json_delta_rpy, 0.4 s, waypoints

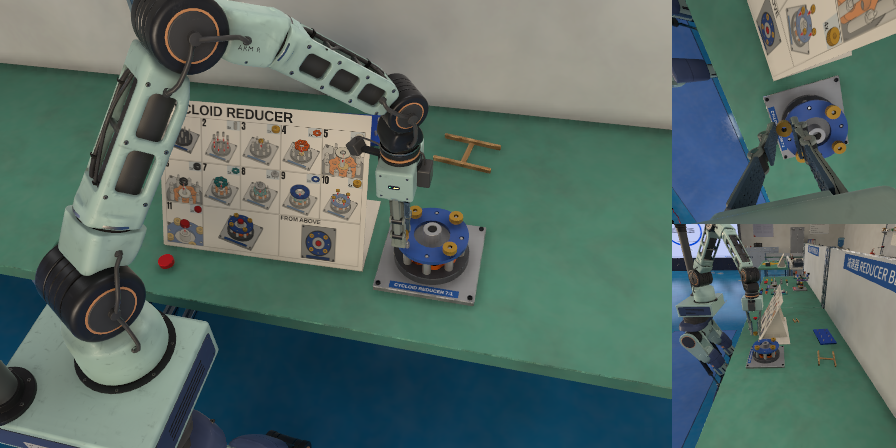R 390 -341 135, 0 0 -100, 100 -2 0, 24. Base. Camera -388 -499 1024, 64 23 -74, 25 -96 -8

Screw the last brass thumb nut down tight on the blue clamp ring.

{"arm": {"position": {"x": 15.4, "y": -7.4, "z": -9.6}, "rotation": {"roll": -0.1, "pitch": -0.1, "yaw": 22.3}, "grip": 0.10}, "base": {"forward": 0.1, "left": 0.1, "turn_left": 0.0}}
